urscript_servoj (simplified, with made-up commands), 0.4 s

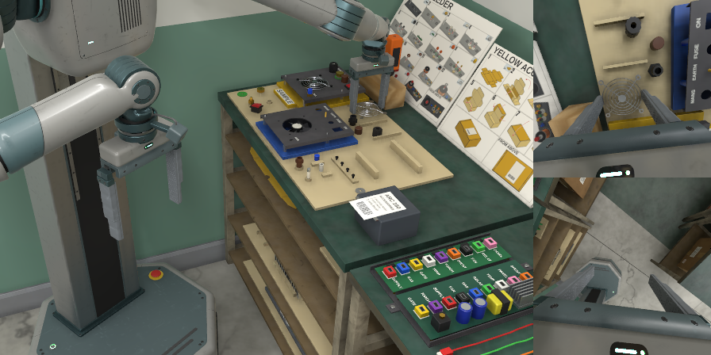R joints 67 49 -68 129 -100 102 -104, 467 -231 300, 0 0 -100, 0 -100 0, 128. L joints 63 34 122 65 -74 -67 43, 296 804 32, 0 0 -100, -47 -88 0, 90. Torso joints 838. Base. Camera 1230 -819 1027, -52 63 -57, 77 64 1
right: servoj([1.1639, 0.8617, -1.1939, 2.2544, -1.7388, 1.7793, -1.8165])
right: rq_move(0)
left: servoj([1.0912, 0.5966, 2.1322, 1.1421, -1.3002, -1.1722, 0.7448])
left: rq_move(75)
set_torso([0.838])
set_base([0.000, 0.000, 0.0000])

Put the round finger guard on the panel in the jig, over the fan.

right: servoj([1.1631, 0.8618, -1.1943, 2.2547, -1.7398, 1.7787, -1.8165])
left: servoj([1.2269, 0.5822, 2.0309, 1.2898, -1.3545, -1.2466, 0.6773])
left: rq_move(94)
set_base([0.000, 0.000, 0.0001])
